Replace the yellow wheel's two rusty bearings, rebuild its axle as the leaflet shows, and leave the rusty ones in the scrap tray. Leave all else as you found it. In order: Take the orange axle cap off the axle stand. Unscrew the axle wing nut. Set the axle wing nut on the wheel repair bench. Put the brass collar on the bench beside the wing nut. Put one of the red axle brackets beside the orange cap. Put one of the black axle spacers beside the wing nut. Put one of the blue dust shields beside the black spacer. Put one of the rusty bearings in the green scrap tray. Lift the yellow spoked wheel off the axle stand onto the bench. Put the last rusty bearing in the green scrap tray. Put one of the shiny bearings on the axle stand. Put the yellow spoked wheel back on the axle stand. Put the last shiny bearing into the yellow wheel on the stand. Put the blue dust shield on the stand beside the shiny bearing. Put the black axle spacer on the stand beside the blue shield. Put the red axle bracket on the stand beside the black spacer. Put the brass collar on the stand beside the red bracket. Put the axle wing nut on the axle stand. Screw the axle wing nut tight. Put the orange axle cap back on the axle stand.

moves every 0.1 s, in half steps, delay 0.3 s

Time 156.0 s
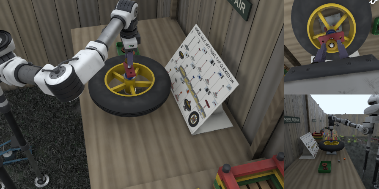C546 R488692487500600500476500597033e446647409

R500514500
hold
hold
hold
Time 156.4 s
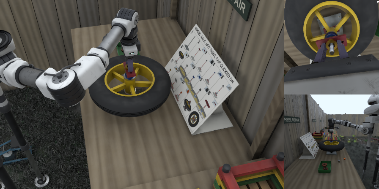C546 R488700487500600500476500597033e446651408

hold
hold
hold
R500486500
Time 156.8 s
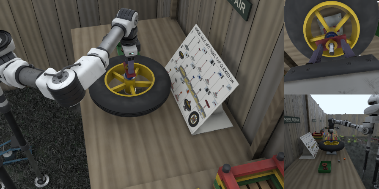C546 R488700487500600500476500597054e446652408

R500466500
R500440500
R498426505
R482440528
R466470555
R452498579e518476545
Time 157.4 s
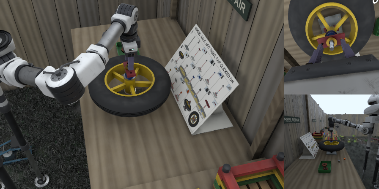C546 R488694487500600500476500597054e446649408

R445512588500500500522e523484551
R443522592e527494556
R443532592e530500561
R445542588
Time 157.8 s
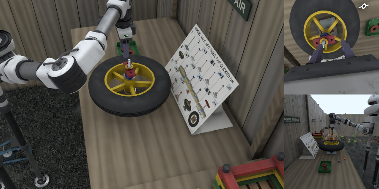C546 R482686497500600500477500597054e448643415

R446548586
R449556582
R453566576
R458576567
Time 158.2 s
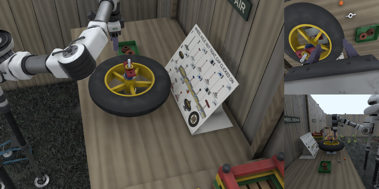C546 R469693518500600500477501597076e455642431

R462584561
R468592552
R475598542
R483602530
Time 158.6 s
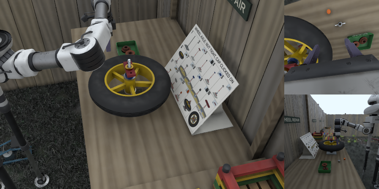C546 R459708533500600500477500597076e461648445

R487598519
R493576510
R497550503
R500524500
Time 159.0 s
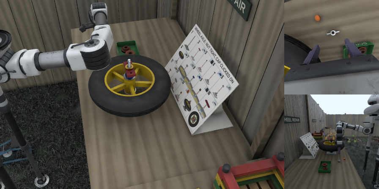C546 R454729541500600500476500597076e464658453

hold
hold
hold
R500512500
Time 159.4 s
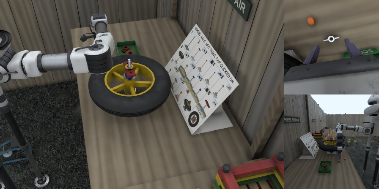C546 R454738542500600500476500597076e464661454

R501530497500502500500
R501550497
R502558499
R500550500
R500536500
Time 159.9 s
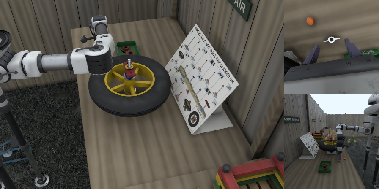C546 R454741542500600500477500597076e464663454

R500518500
hold
hold
R498500501500500500460
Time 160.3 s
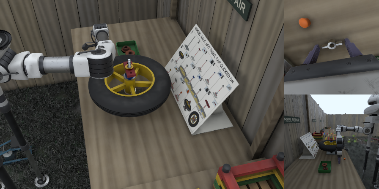C546 R454751542500600500477500597076e465668455

R500500500500500500460
R500500500500500500460
hold
R500500500500500500460
R500498500500500500490
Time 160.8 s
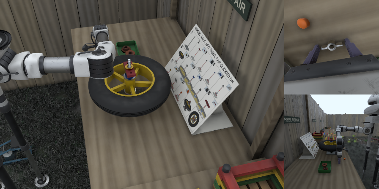C546 R454752542500600500477500597076e465668455

R500498500500500500490
R500500500500500500490
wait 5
R500480500
R500458500
R501426497
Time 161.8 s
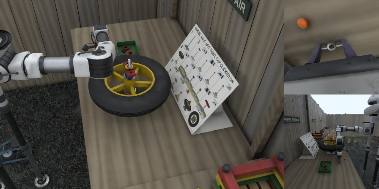C546 R454752542500600500477500597059e465668455

R504402494
R508388488
R512386479
R518388468
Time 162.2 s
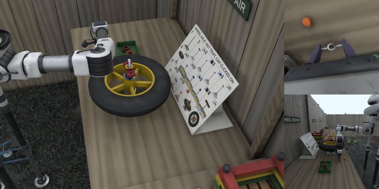C546 R454743542500600500477500597059e464664454

R526394460
R532400448
R538408439
R544416432
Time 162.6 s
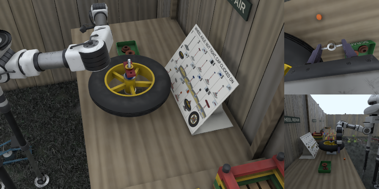C546 R457717536500600500477500597059e461649445

R548426426
R553436417500498500500
R555444412
R557454408
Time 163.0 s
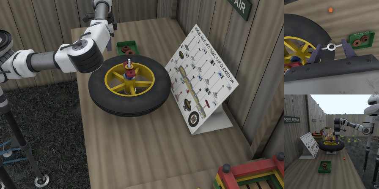C546 R465698524500600500477500597059e456642432

R559462408
R561474407
R558486410
R543500430
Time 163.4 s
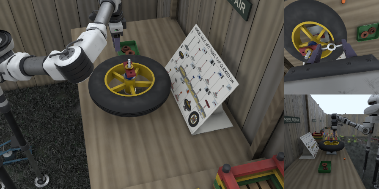C546 R477687505500600501476499597059e449641418

R526510455
R513508481
R504504494
R500500500
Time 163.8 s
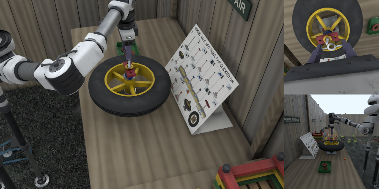C546 R487685490500600501476499597059e446643411

hold
hold
hold
R500510500
R501520502
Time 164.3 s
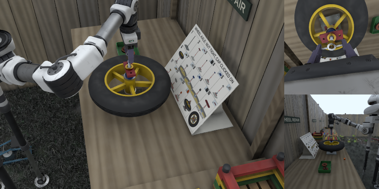C546 R488686487500600500476500597059e445644409

R501530502
R500536500
R500534500
R500526500500500500517
R500514500
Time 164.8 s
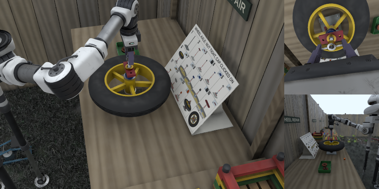C546 R488690487500600500476500597059e446647409

hold
R500500500
hold
hold
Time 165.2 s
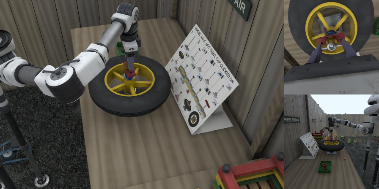C546 R488695487500600500476500597068e446649408

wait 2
R509500505
R518500510
R520500520
R515500528
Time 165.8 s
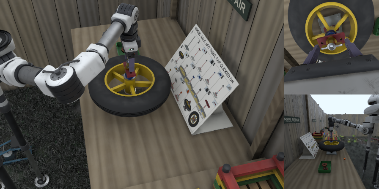C546 R489695487500600500476500597076e446649409

R507500530
R498500525
R490500507
R484500490
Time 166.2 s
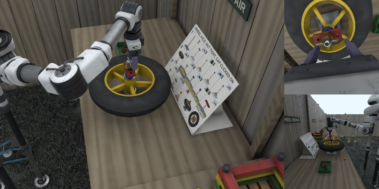C546 R492695491500600500476500597076e449649412

R477500482
R469500485
R459500497
R454500510
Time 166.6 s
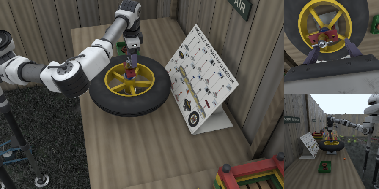C546 R490695493500600500476500597076e448648412

R459500531
R473500552
R500500559
R526500554
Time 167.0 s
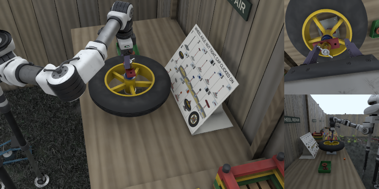C546 R483695492500600500476500597076e447648410

R547502531500500500500
R557502505
R553500476
R539500456e488498479
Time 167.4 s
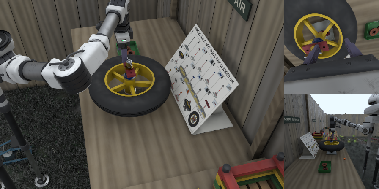C546 R482695503500600500476500597077e451647418

R512502444
R487500442
R461500456
R444500479
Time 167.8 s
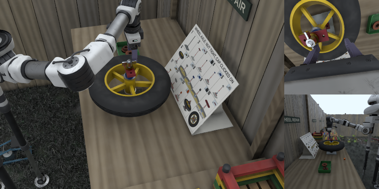C546 R492695500500600500476500597076e452648419

R443500510
R454500534
R476500555
R501500561
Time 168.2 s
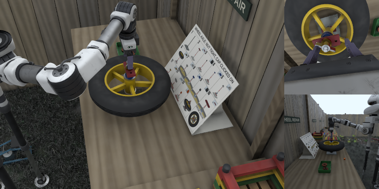C546 R484696491500600500476500597076e446647410

R528502553
R550502532
R558502502
R555500475
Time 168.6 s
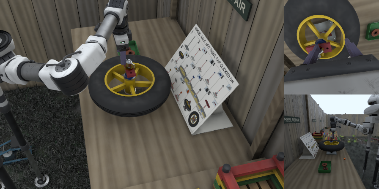C546 R481696502500600500476500597077e451646418

R535500451
R510500440
R482500445
R459500457
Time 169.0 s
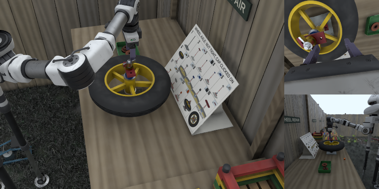C546 R491696502500600500476500597076e453647421

R445500485
R442500513
R456500539
R476500555
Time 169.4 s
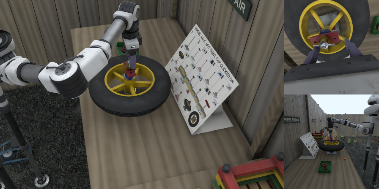C546 R487696491500600500476500597076e447648410

R507502558
R529502550
R550502528
R558500502
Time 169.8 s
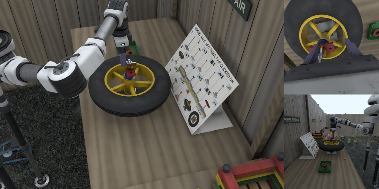C546 R480696499500600500476500597077e450646416

R551500473
R534500449
R506500440
R486500445
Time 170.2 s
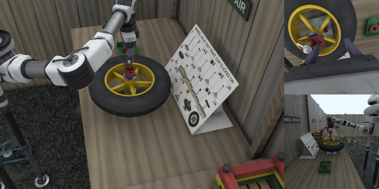C546 R490696503500600500476500597076e453647421

R484500464
R492500486
hold
hold
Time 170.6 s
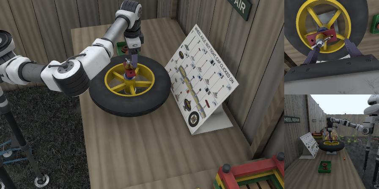C546 R490696492500600500476500597076e448648412

hold
R473500499
R449500499
R442500517
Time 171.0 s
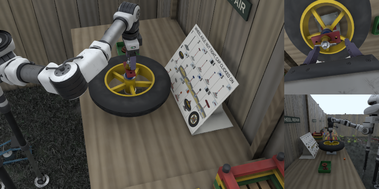C546 R490696491500600500476500597076e448648412

R456500539
R482502557
R507502558
R534500546
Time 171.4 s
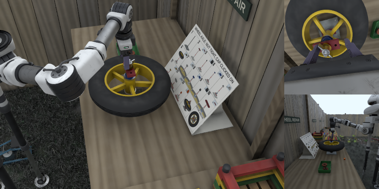C546 R481696493500600500476500597077e447647411

R554500526
R558502498
R551502473
R531500453e487496475
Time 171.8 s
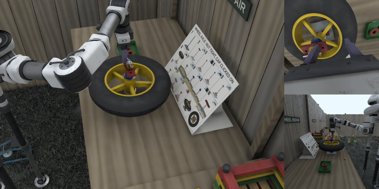C546 R484696504500600500476500597077e453647420

R510500449e479494463
R493500455e479498463
R483500466
R481500478
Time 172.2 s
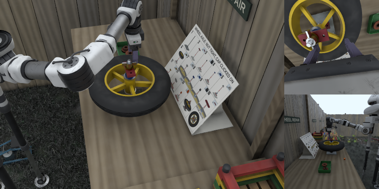C546 R492697498500600500477500597076e451647417

R481500482
R482500489
hold
hold
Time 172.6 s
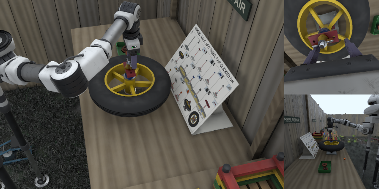C546 R490697493501600501476499597076e448647412

R483500492
R481500491
hold
hold
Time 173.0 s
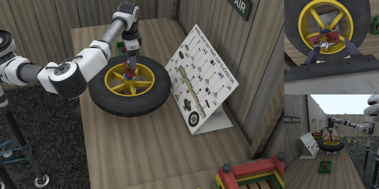C546 R490697492502600501474499597076e448647411

R494498496
R505490502
R506462504
R501438506
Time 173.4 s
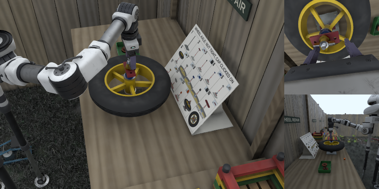C546 R490697492502600501474499596076e448647412

R481442515
R458462528
R434488543
R417508555500500500464
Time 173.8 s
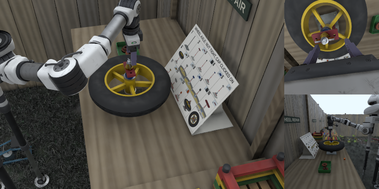C546 R490688493500600500476500597076e448643414

R411522560
R410532558
R414544556
R417552555
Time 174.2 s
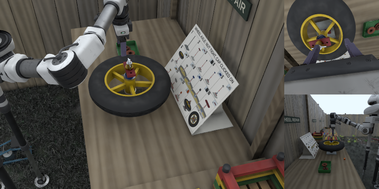C546 R478686501501600500476500597076e448640417

R423560552
R427570548
R434580543
R443586539e523520547
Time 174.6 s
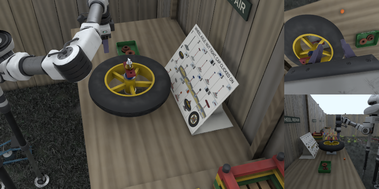C546 R460694513501600500476501597048e451640423

R453594532
R463600525
R473602519
R482598513
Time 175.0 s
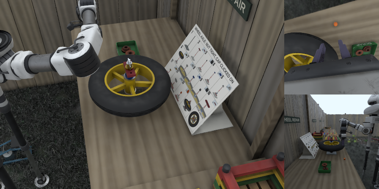C546 R446711522500600500476501597040e456644433

R490578507
R496550502
R500524500500500500500
hold
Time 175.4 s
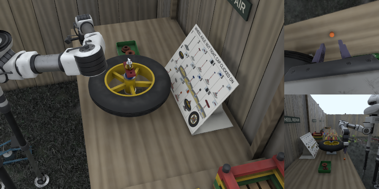C546 R439734526500600500476500597040e462654442

hold
hold
R501512497
R501528497
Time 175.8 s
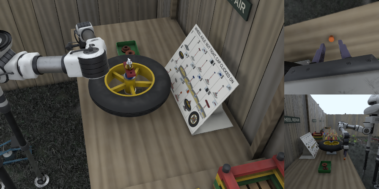C546 R439739526500600500476500597040e462656442

R499548498
R500558500
R502550499
R502534499
R500516500
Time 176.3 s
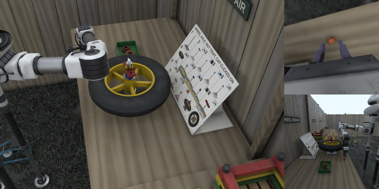C546 R439744526500600500476500597040e463659443

hold
hold
R500500500500500500460
hold
